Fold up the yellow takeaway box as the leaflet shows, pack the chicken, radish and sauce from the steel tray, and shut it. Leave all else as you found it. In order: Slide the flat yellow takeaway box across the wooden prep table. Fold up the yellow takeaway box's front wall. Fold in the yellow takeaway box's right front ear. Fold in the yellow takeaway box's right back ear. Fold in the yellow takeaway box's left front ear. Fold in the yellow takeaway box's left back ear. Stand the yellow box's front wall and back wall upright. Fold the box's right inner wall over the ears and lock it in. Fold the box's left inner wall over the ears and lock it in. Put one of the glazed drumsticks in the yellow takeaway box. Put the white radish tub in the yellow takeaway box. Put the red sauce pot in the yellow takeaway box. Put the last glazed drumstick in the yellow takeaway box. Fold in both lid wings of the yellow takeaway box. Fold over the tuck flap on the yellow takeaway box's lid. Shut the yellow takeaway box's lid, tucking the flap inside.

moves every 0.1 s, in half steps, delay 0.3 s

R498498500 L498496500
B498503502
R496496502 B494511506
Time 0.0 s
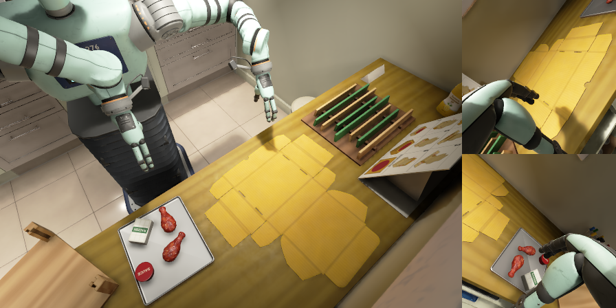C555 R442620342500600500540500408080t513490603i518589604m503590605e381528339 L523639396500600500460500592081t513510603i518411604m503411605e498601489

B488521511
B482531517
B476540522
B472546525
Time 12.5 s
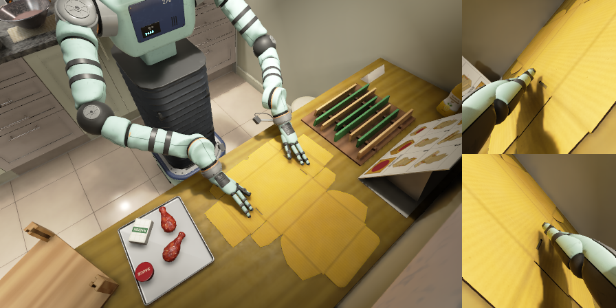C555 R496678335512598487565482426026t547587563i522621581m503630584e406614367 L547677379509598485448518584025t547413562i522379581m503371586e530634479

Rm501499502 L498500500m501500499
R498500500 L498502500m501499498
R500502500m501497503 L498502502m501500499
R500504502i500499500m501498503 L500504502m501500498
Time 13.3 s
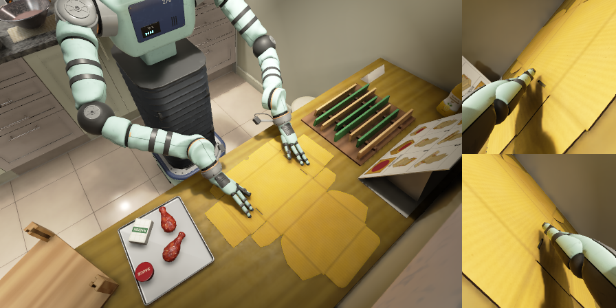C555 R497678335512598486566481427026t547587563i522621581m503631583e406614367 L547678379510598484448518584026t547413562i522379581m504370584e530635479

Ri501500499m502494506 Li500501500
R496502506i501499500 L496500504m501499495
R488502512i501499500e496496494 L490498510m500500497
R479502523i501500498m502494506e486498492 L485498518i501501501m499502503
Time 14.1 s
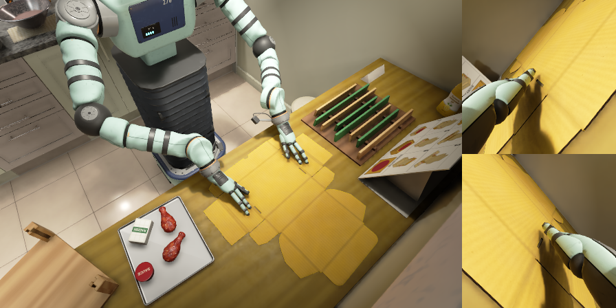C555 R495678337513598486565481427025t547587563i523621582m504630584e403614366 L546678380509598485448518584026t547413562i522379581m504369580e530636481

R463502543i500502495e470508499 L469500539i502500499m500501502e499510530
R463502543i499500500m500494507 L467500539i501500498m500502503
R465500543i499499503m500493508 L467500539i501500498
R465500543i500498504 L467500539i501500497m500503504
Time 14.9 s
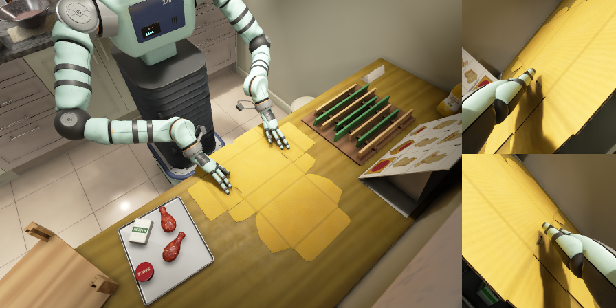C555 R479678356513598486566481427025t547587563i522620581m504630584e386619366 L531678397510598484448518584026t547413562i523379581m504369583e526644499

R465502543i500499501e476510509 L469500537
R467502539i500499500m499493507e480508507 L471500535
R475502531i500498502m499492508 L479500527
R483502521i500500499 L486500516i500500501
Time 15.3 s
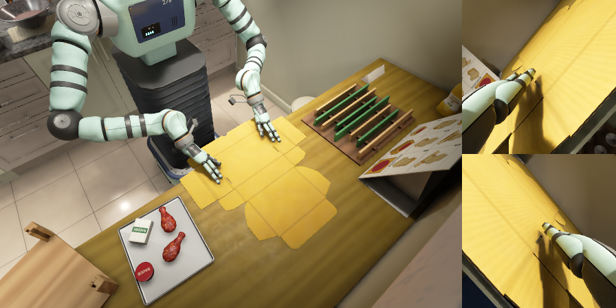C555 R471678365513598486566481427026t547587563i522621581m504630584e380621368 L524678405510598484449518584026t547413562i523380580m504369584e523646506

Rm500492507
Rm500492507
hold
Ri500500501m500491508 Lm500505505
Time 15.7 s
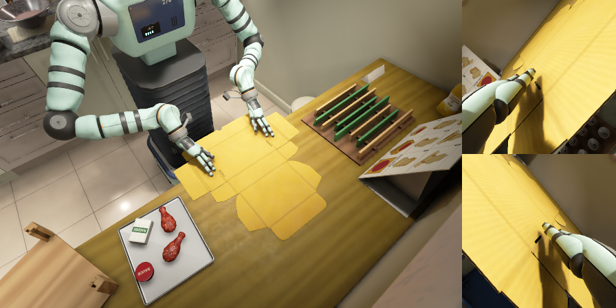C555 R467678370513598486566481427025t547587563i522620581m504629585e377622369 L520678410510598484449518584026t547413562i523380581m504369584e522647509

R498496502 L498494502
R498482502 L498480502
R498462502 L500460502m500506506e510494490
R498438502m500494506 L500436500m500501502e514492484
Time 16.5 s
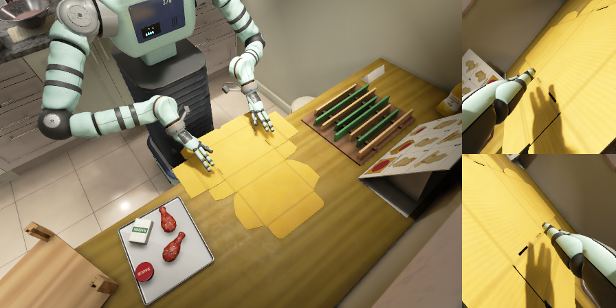C555 R467668370512598487566482427020t547587563i522620582m504620593e376619367 L520668410509598485448517584023t547413562i523380582m504374589e523646507

L500494500
Li500499500
R498498502 Li500500501
Lt502501500i500502502
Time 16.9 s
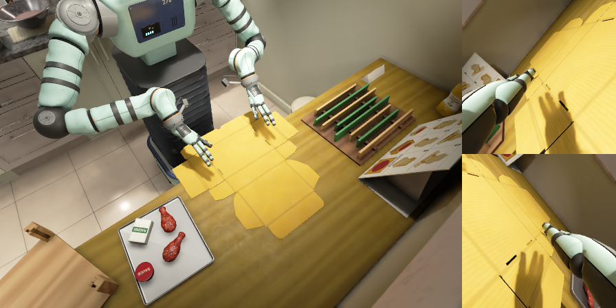C555 R467662370512598487566482427024t547587563i522620582m504628586e377615365 L520662410509599485448517584025t547413562i523380581m504371585e524646505

Lt514514508i498508508m500505504
Lt518538524i497517516m500515512
Lt503562536i496524518m500527516
Lt468576535m500527514
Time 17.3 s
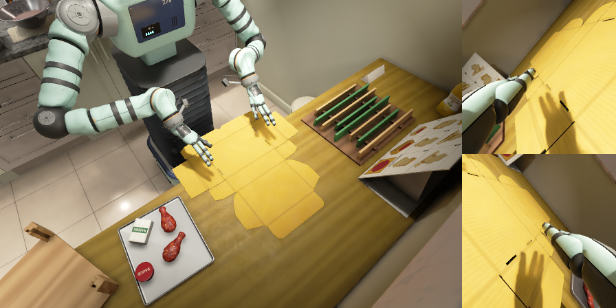C555 R467662370512598487566482427024t547587563i522620582m504629586e377615365 L520662410509598485448517584026t551416564i522382584m504372587e524646505

Lt451565520i498516508m500524508
Lt462539506
Lt478519498
Lt490508498
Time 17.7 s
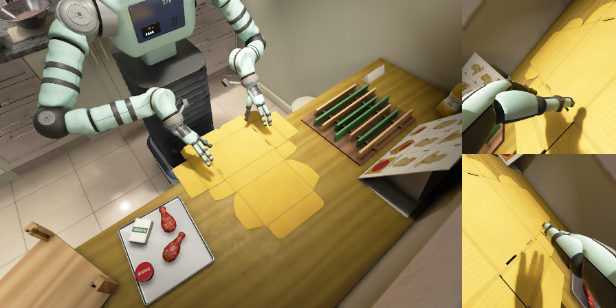C555 R467662370512598487566482427024t547587563i522620582m504629586e377615365 L521662410509599485448517584066t546482603i518407602m504400603e524646505

Rt502499500i500499501
Rt514486508i499493507m500496504
Rt519462523i497483515m500487511
Rt503438536i496476518m500474516
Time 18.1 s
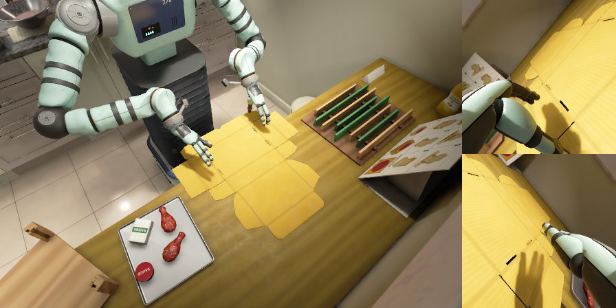C555 R467662370512598487566482427024t547587563i522620582m504629586e377615365 L521662410509599485448517584081t514510604i518413605m504410605e524646505

Rt468424534i497477514m500471514
Rt453439521i498484508m500475508
Rt459460505i499492504
Rt477480498
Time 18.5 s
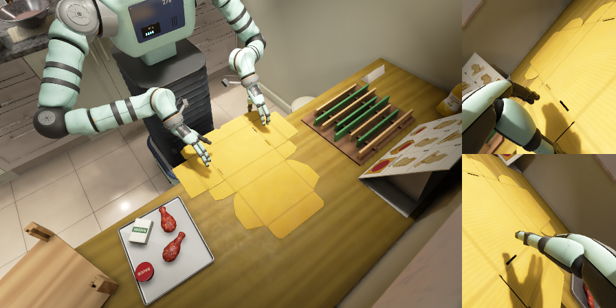C555 R467662370512598487566482427058t556530598i519597600m504604602e377615365 L521662410509599485448517584081t513511603i518413605m504410605e524646505

hold
Rt496502500i500494501m500497500 L498498500t500493501i500501500m500503500
R500494516498496492500t498510501i500489501m500491500 L496498490502508502500t500488501i500507500m500508500
R501490534495488482500t499512501i500488501m500487501 L491496476502518504500t500485501i500510500m500512500
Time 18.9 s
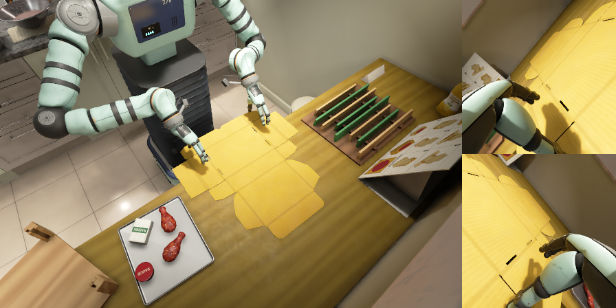C555 R467662370512598487566482427080t514491604i518590604m504590605e377615365 L521662410509599485448517584081t513511603i518413605m504410605e524646505

R502488552493480472500t500510500i500488500m500487500e472510511 L487498460506532508500t500487500i500508499m500512500
R502486570489472464500t500507500i500488500m499488500e464518517 L484498444508544512500t500488500i500509499m500512500
R502484578489470458500i500490500m499488500e461524523 L484498436508548512500t500493500i500511500m500512500
R502486580489470456500t500503498i500495500m500495500e465528525 L482498437508550512500t500492500i500511500m500512500
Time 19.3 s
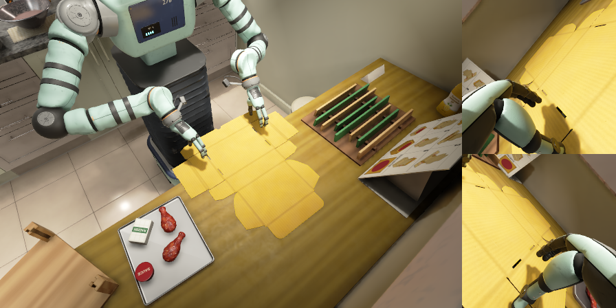C555 R467661375522597486568475431066t513500605i518577605m504580605e374616366 L519662406505599486457515589064t513498605i518423606m504420605e525644503

R502490576489470458500t500508499i500497500m500495500 L482496437508550514500t500491499i500503500m500501500
R504498568491470462500t500505500i500495500 L482496435508550514500t500499500i500501500m500501500
R505528544493480474500t500501500i500499500m500498500 L482498441506546512500t500499500i500502500m500502500
R507558520496488486500t500501500 L484502448506540510500t501490499i500510499m500507499
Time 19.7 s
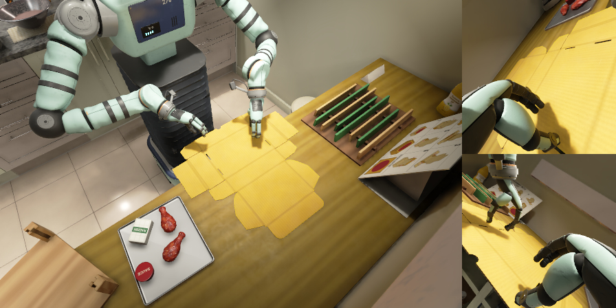C555 R469658394556581487569445453046t513508604i518566605m503568605e365623372 L515663391491600496496504600038t513485604i517435605m504434605e534633486

R506560506t500511499i500495499m500496499e506524516 L491506466504526508500t500499500i500502500m500503500
R504546498500498498500t500501500i500501500m500499500e510514508 L496514486500512504500t500502500
R502524498t500501500 L498518498
Rt500497500 L498518502
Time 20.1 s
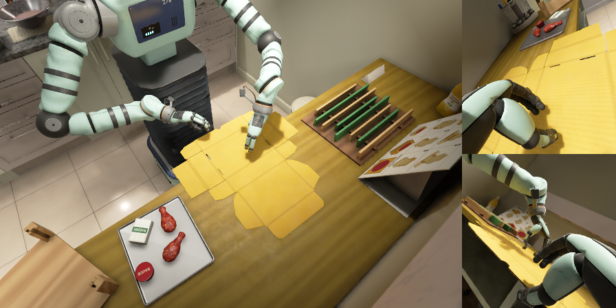C555 R471668399568573491566435462039t513513604i518564605m503565605e364630378 L511664379484599505524500597028t513480604i518440605m504437605e533627472

Rm500501500 L498516502
L500512502
hold
hold
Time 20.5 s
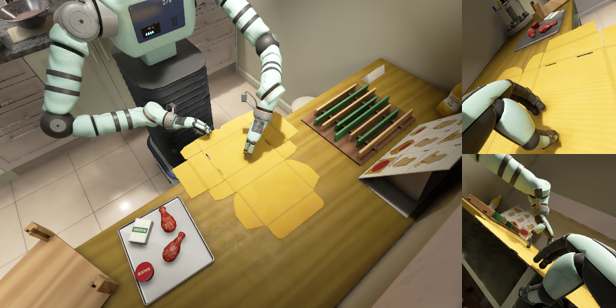C555 R471671399568573491565434462039t513514604i518565605m503565605e364631378 L511668379483598504526501597035t513484604i518437605m504437605e532629472

hold
R502498500 Lm499498502
R502498498
R502498498
R502498500 Lt500500501m499497503
hold
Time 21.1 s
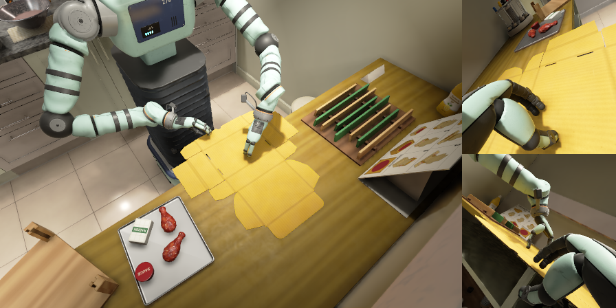C555 R471671399568573491565434462040t513513604i518566605m503566605e364631378 L511668379483599503526501597035t513485604i518437605m504438604e531629472

hold
R506496492
R513496482 Lm499496503
R519496473
R523490469502500502500 Lm500495503
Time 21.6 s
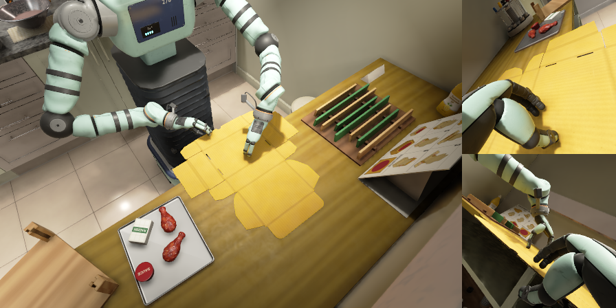C555 R471671399568573491565434462040t513513604i518566605m503566605e365631378 L511668378483599503526501597034t513485605i518437605m503438605e532629472

R519476475504502508500
R514464484506502514500e521462465 Lm500494502
R516456486513500522500 Lt500500499
R519454481519500531500 Lm499494502
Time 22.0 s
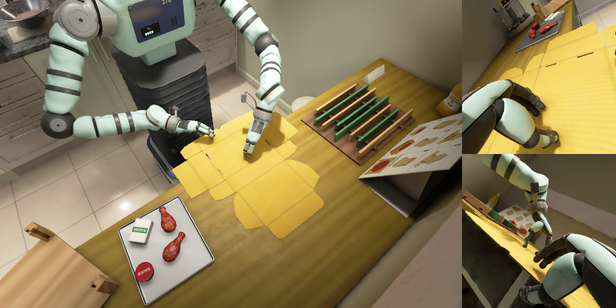C555 R476670393567574492566436461040t513513604i518566605m503566605e368628375 L511668378483599503526502597034t513485605i518437605m503439605e532629472

R525458473523498539500t500506500
R531466467523498543500t500509500 Lt499502500m500495502
R535476461523500543500t501512501e577394456
R537486457521500537500t501515501e573404470 Lm501497502
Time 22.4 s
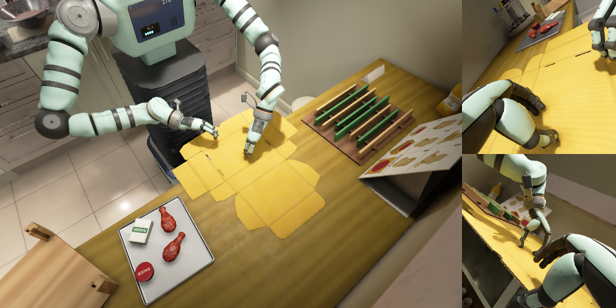C555 R478662389551586501577454455047t512505604i518566605m503566605e376614364 L511667378484599503526501597034t513483604i518437605m503436605e532629471

R537494457513500524500t501516500e556436484
R531502459506502512500t501515500
R523508467t501514499 Lm502499502
R515508476t500515499
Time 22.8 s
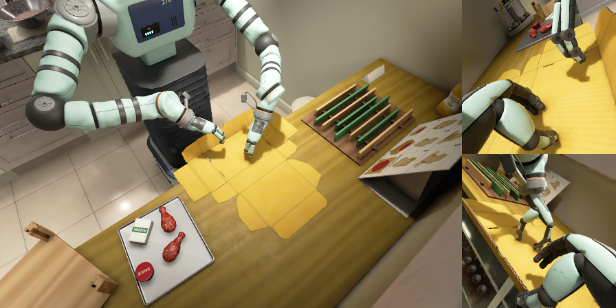C555 R484659383527595515586483451046t512506605i518566605m503566605e387598358 L512668378484599502526502597036t512484604i518437605m502435605e532629472

R510506486498500500500
Rt499512498 Lm501500502
hold
Lm501501502
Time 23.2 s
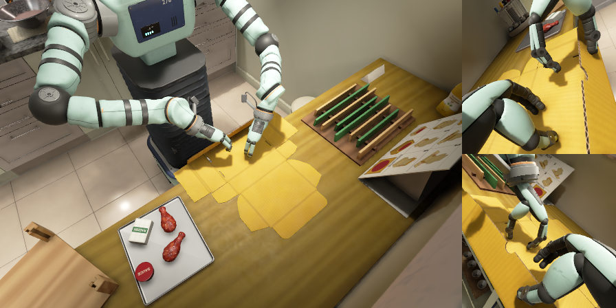C555 R489660376522596518586490450040t514513605i518566605m503566605e393594358 L512668378484599502526502597036t512485604i518437605m503435605e532629472

R500500500
R490494502498496498500t499510498
R476488507498492496500t499509498 Lm501501502
R456486511494494490500 Lm501502502
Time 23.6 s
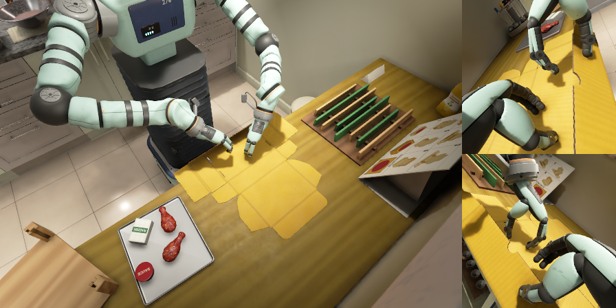C555 R489660376522596518586490450039t513514605i518566605m503566605e393594358 L512668378484599502526502597036t512485604i518437605m503435605e532629472

R440490512489496482500t498504499 L496512506
R432500500489498480500t498501500
R431506484492500484500t498499500
R437512472500500498500t498497501
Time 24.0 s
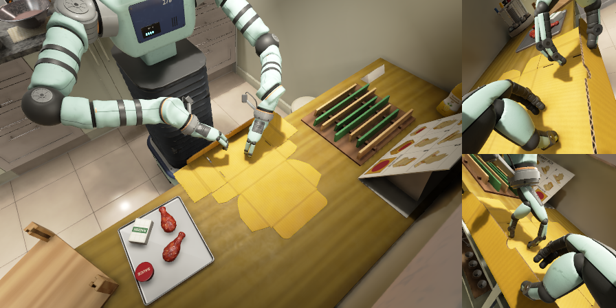C555 R482658378526595515587483454032t514521603i518566605m503566605e382596358 L512667378483599502526502597036t512485604i518437605m504435606e532629472

R447518464506500512500t498496501e470460499 Lm500502501
R465516461509500518500t499495501e502448492
R483512460511500520500t499496500 Lm499501501
R505498462508500514500t500496500
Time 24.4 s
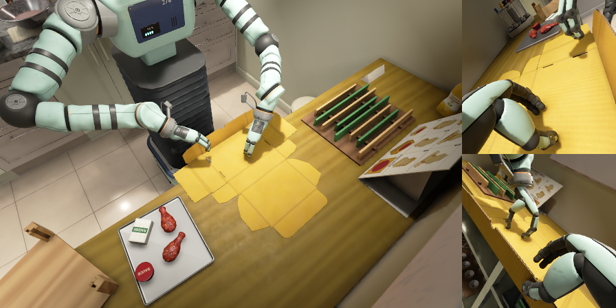C555 R469660374533593512586475455033t513520604i518566605m503566605e369597360 L511667378484599502526502597036t512485604i518437605m504437606e532629472

R523486465502500506500
R535486471
R541488477
R544490487t501500500
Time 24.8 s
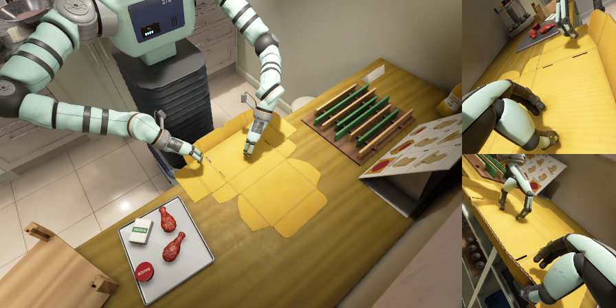C555 R466662365522596519588489454040t512513604i518566605m503566605e373585358 L511668378483599502526502597035t512485604i518437605m504437605e531629472

R546490499t501501500
R546490511t501502500
R545492519
R537494527500500502500t501503500
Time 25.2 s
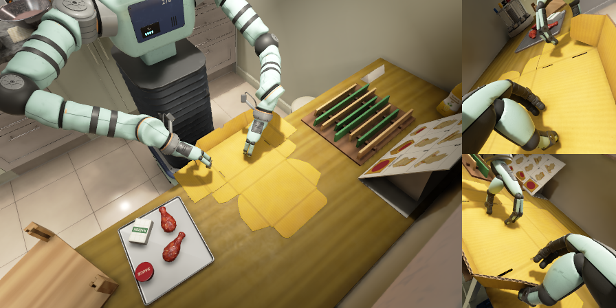C555 R474660360521596518588489454042t512511604i518566605m503566605e382584357 L511668378483599502526502597035t512485604i518437605m503437605e531629472

R531496535t501503500
R525498543502500504500t501503500e536500501 Lm500500502
R517502546504500508500t501503500e538494501
R507506546504500510500
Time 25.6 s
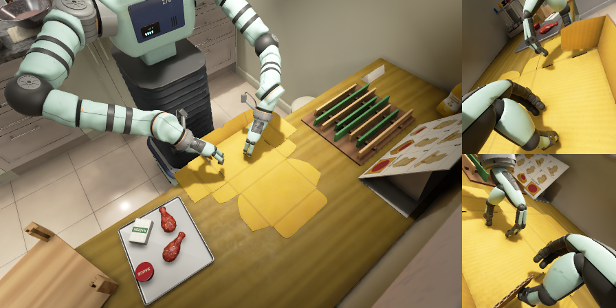C555 R483659365520596519588490454041t512511604i518566605m503566605e390585357 L511668378483599502526502597035t512485604i518437605m503437605e531629472

R501510546504500510500
R497510536504500506500
R495508526504500504500
R496504514t501499500
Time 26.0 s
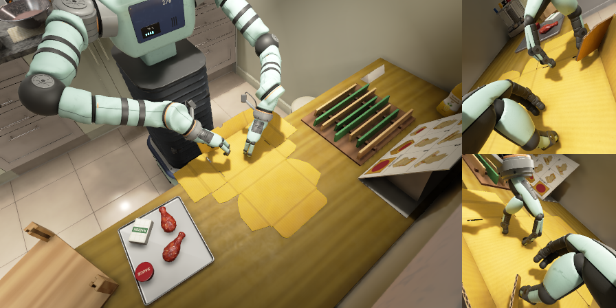C555 R486660374515597521589496454038t512514604i518566605m503566605e396585357 L511668378483599502526502597035t512485604i518437605m504437605e532629472

hold
Rt501498500 Lm499499502
Rt501498500
Rt501498500
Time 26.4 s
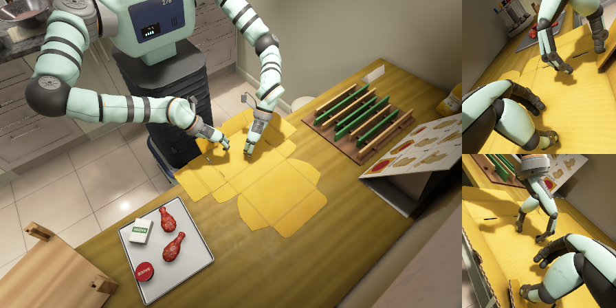C555 R485662379512596523589500454037t513515604i518566605m503566605e397586357 L511668378483599502526502597035t512485604i518437605m504437605e532629472

Rt501498500
Rt500498500
R498498502t500498500
hold
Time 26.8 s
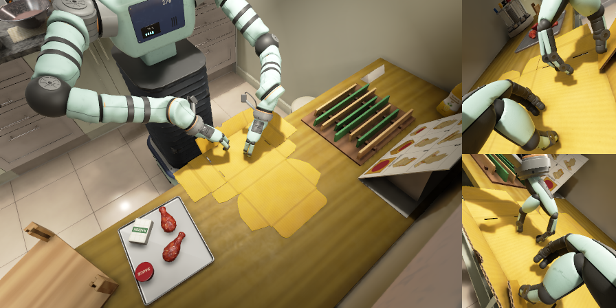C555 R485662379512596523589500454039t513514604i518566605m503566605e397586357 L511668378483599502526502597035t512485604i518437605m503437605e532629472

Rt500498500 Lm499498501
hold
hold
R504490490 Lt500502500i500497500m500495502
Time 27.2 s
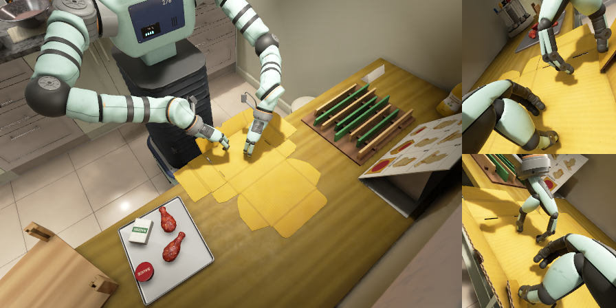C555 R485662379512596523589500454039t513513604i518566605m503566605e397586357 L511668378483599502526502597035t512485604i518437605m503437605e532629472

R505480476t499498501 L502508504
R501460464 L500492502502500500500i500498500m500494502
R497442456498498498500 L494476502500494500500
R492444446490488490500t500501500 L474476507498462504500
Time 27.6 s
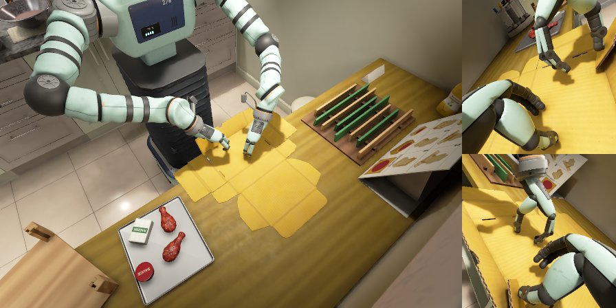C555 R486661378512596523589500454040t513513604i518566605m503566605e397585357 L511668378483599503526502597037t512485604i518436605m503437604e532629472

R488458438483480480500 L454488515498430508500m500502499e475540529
R486476432477472473500t500502499 L447494520498416508500e451558523
R488492424473468467500 L449496518496420508500
R490502418471466465500 L470504509496450506500
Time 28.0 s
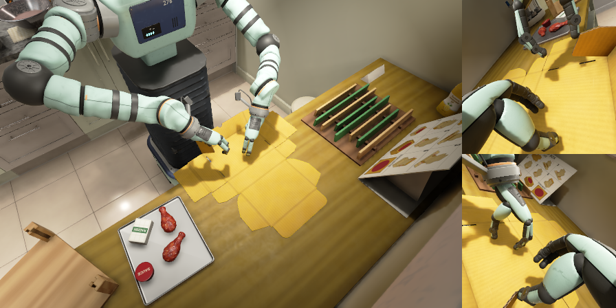C555 R485649364518597518592490462041t513512605i518566605m503566605e390575357 L506665380481598497499503600041t512487604i518434605m503432606e530633476

R492502418471464465500 L490514502m500501500
R492502420471466465500 L500518502500496500500
R492508426473468467500 L500516504
R498530438479476477500 L498510506490500492500
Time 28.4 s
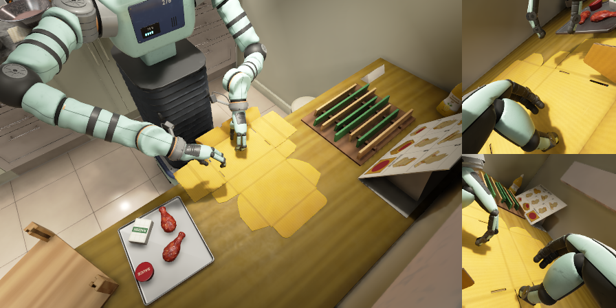C555 R483649346540592505592461492040t513513604i518566605m503566605e384578356 L499666381479597487461504592040t512487604i518434605m503434605e521642478

R505552452488486484500 L496508506480502485500
R513560472496494492500 L496508506475500481500
R520554489 L496508506475500483500t500500501
R524532505 L498508504486502490500t501500501
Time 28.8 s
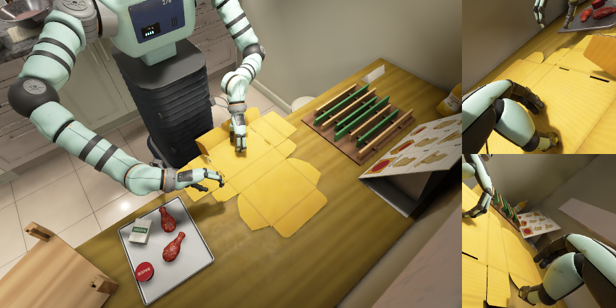C555 R483655331556583501582445516040t513513604i518566605m503566605e390591357 L499668382485597479461514591040t512487604i518434605m503434605e520644481

R527510517
R523500517 L500508502500500500500
R516498516498500500500
R512490512496498504500
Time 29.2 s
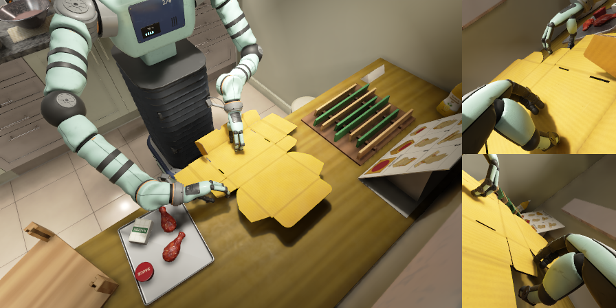C555 R488663331557582501581444517040t513513604i518566605m503566605e397598359 L499668382493595468463527589040t513487605i518434605m503435605e518646485

R512482512492494508500
R519474517486492514500
R527468523483490521500 Lt500501500m500499501
R533470531481490525500t502503501 L502508498506500506500
